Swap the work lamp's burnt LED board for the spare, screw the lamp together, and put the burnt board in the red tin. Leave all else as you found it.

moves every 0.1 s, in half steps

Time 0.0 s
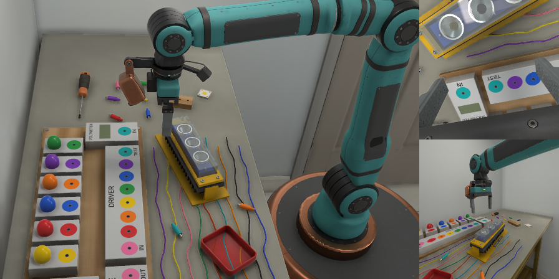C540 R493703502500600500514500401110

R501498502
R501498520
R501498547
R502498585
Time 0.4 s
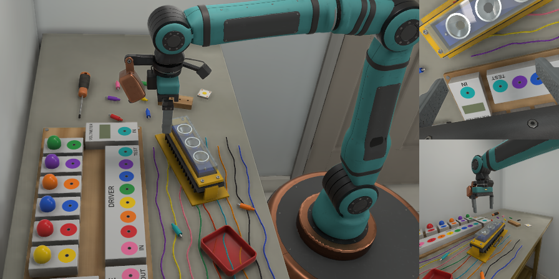C540 R493703506500600500514500401110

R503498616
R501498636
R501496645
R502498646
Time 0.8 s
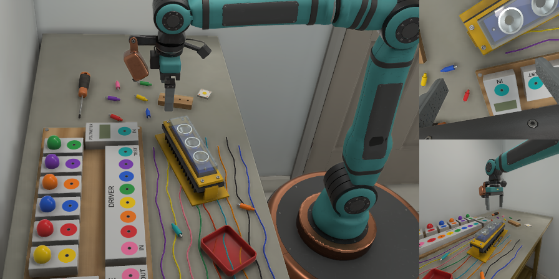C540 R492703529500600499514499401110

R503498648
R503498648
R502498646
R502498631
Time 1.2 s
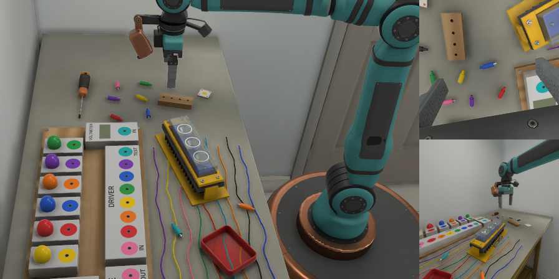C540 R492703553500600499514499401110

R502498607
R502498570
R502498536
R502498514
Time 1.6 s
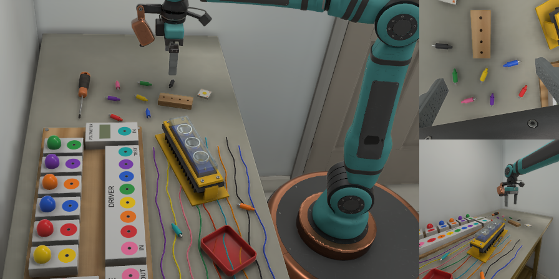C540 R492703565500600500514500401110

hold
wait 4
R503496497
hold
hold
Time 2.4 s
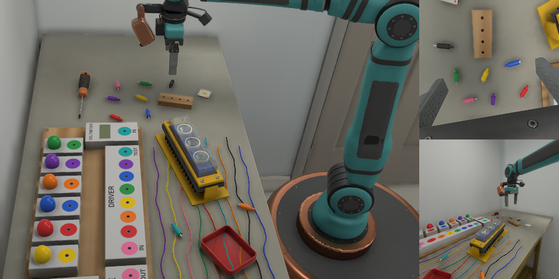C540 R492703565500600500514500401110

R503496497
hold
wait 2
R487500503500510497460
R472500508500520494460
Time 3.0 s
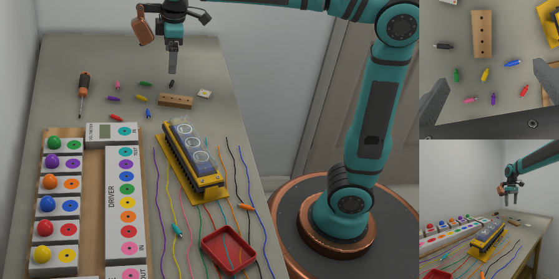C540 R492703565501600500512500401094

R455502512501532492460
R445500516499540490467
R441500517501544489500
R436500518500546487500
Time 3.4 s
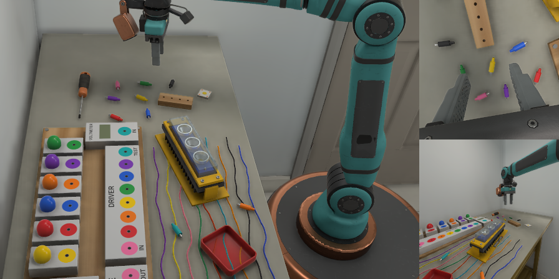C540 R482703568507600499489500401050

R438500517498546489500
R436500515498548489500
R436500515496548490500
R435500517495548488500
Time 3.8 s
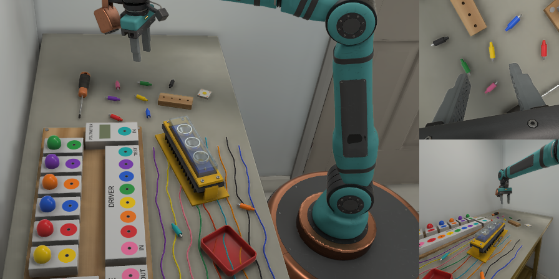C540 R471704570513599495462500408050

R435500517494548490500
R436500515494546490500
R435500514494546490500
R437498512491546489500
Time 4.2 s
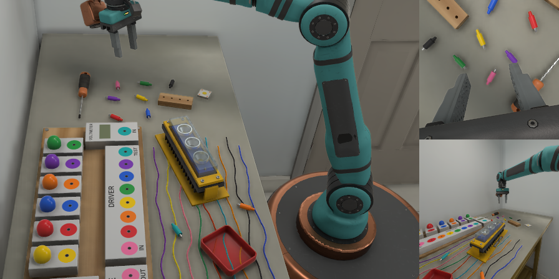C540 R461704573516598488441500419050

R434500512491548489500
R434500512491548492500
R434500512491548492500
R432498513489546494500
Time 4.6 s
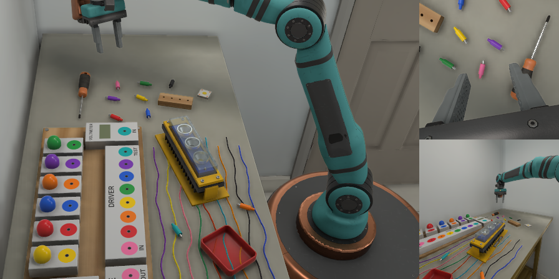C540 R449704575517596478421500439050

R432498513489546494500
R432500513489546494500
R431502512488548495500
R433508511486546496500
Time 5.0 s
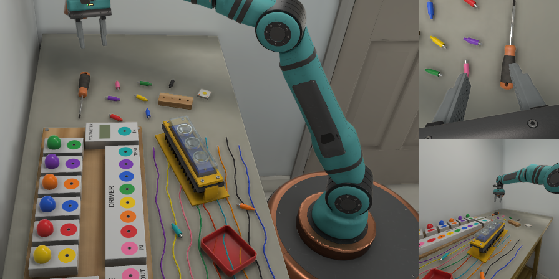C540 R437705578513594468407500463050

R440534510483542496500
R448562508478534496500
R467576502478524496500
R483572499482512497500
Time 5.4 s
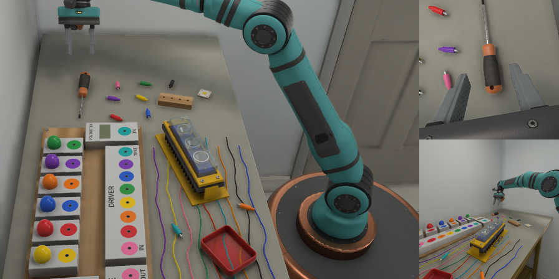C540 R427715579508588453401500485050

R497544497
R502520499496502501500
hold
hold
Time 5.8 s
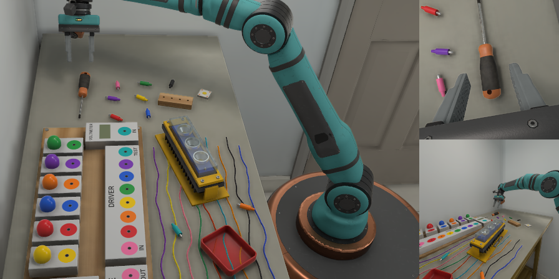C540 R427719579507587450401500486050

hold
R506522500500502500500
R510550505500504500500
R512580508500506500500
R512590511500506500500
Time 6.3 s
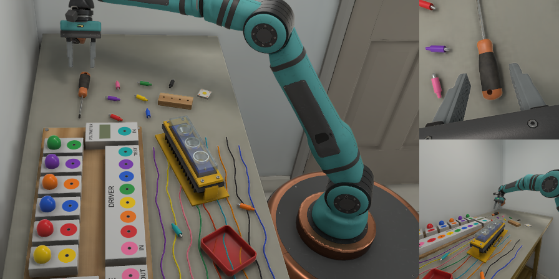C540 R428726580506586450401500488050

R508580506
R505562503
R504536499
hold
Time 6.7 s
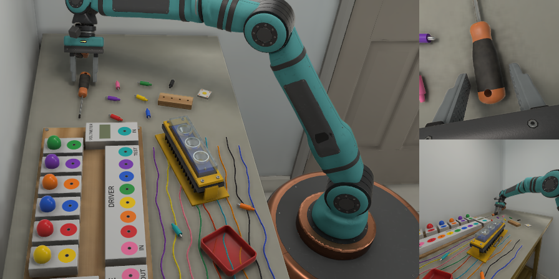C540 R429739581505586450401500489050

hold
R502496499501502502497
hold
hold
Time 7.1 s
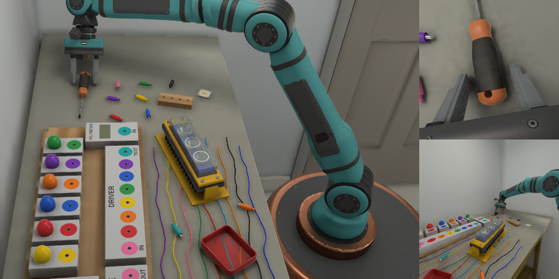C540 R429739581505587450400500490050

hold
hold
R502498499500500500497
hold
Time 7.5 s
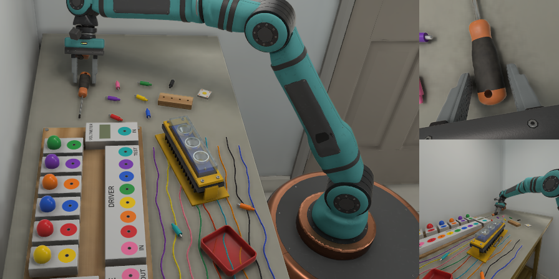C540 R429739581505587450400500490044

R502496499500500500497
hold
R503496497500500500497
hold
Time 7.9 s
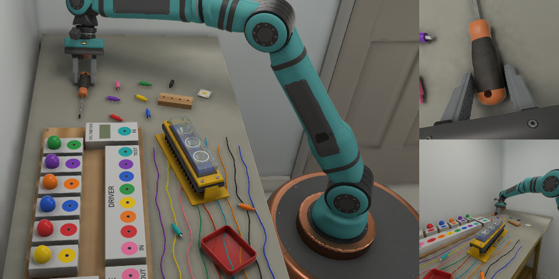C540 R429739581505587450400500490038

R503498497500500500497
hold
R502496499500500500497
hold
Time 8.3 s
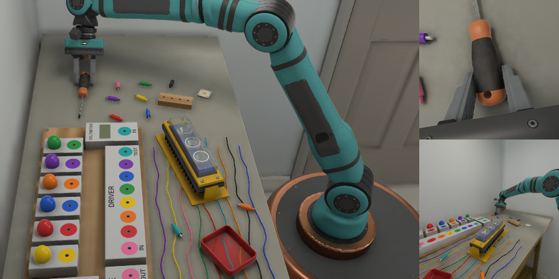C540 R429739581505586450400500490032

R502496499500500500497
hold
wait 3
R503474497508500501500
R502450496520500501500
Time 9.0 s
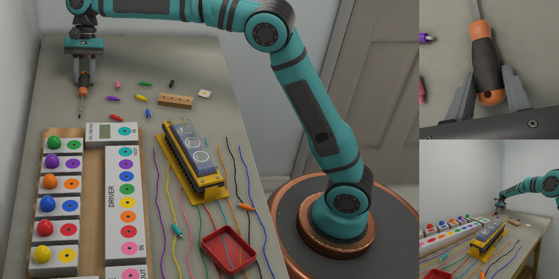C540 R429738581505588452400500490032

R503428492532500504500
R504424489541500504500
R504426489544500505500
R502428487546500505500
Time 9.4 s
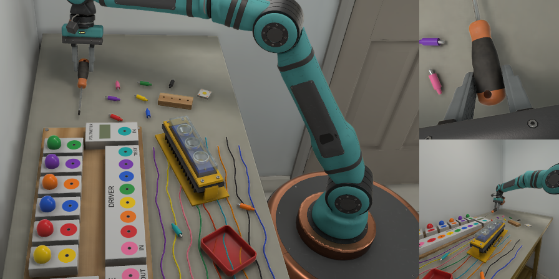C540 R429726579503596473400500490032

R502430490548500504500
R502432490549500505500
R502434490549500505500
R504436489549500505500
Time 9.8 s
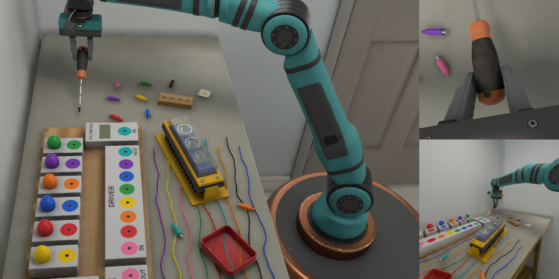C540 R429715578500600501400500490032

R504440489548500504500
R504442489546498505500
R504446489546500505500
R502452487546500505500
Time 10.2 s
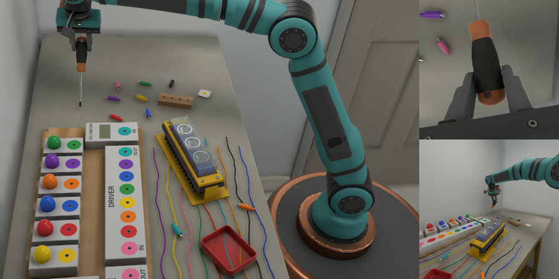C540 R429706576497596528400500490032

R502458487549500505500
R504462489549500505500
R505468488549500505500
R504472489548500504500
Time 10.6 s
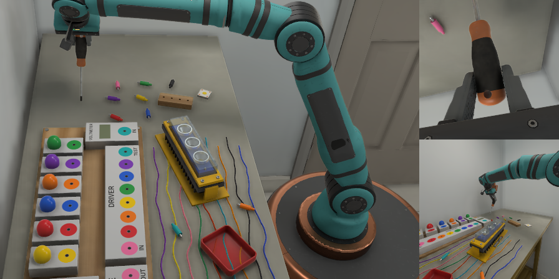C540 R430700575495584554400500490032

R504478489548500504500
R502482487548500504500
R504488489546500505500
R504492489546498505500
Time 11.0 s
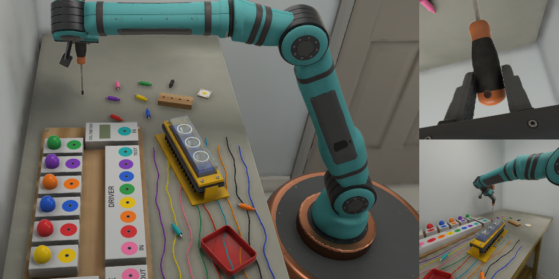C540 R430698573493566575400500490032

R504496489546500505500
R504500489545500503500
R502504490537500503500
R502508493527500503500
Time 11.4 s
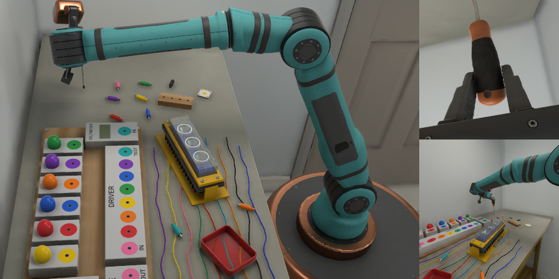C540 R430698571491545589400500490032

R502512496515500503500
R503516497508500501500
R503516492497500500500
R504510486485500497500
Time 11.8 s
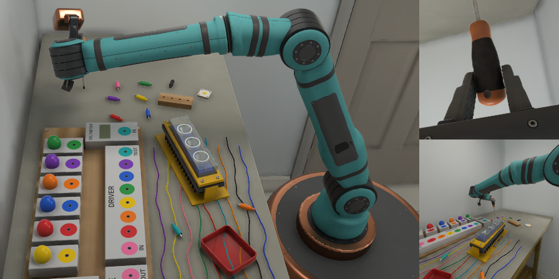C540 R430701571491541591400500490032

R504510480473500497500
R503510479468500496500
R503512476465500496500
R503512476465500496500
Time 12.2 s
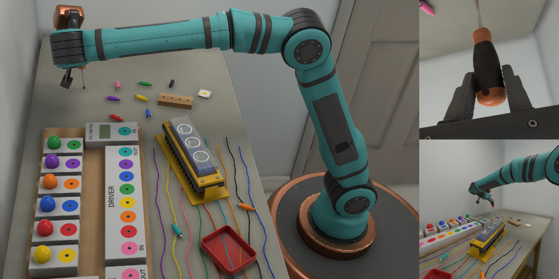C540 R430702566492557582401500490033

R505512475464500494500
R504512478465500496500
R504512478463500497500
R504512478463500497500
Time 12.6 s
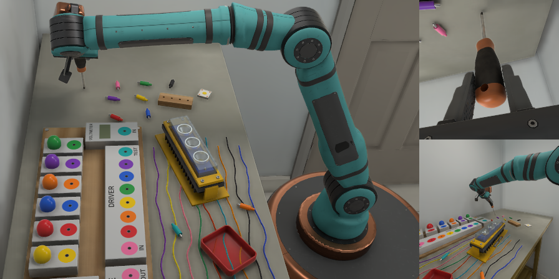C540 R431704563493570571401500490033

R504512478463500497500
R504512478465500496500
R506510479468500496500
R504506483472500498500
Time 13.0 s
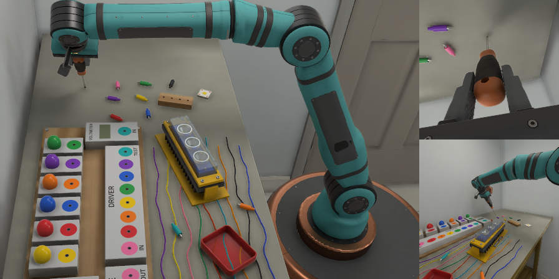C540 R431707559495584553401500490032

R503496497475500498500
R500486513475500498500
R499476533469500498500
R498474547463500497500
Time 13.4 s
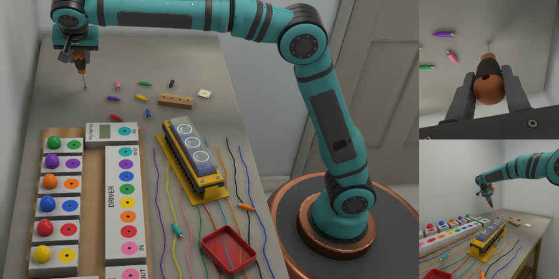C540 R431705561496592539401500490031

R496474554458500497500
R497480555456500495500
R497484555456500495500
R497486555459500496500
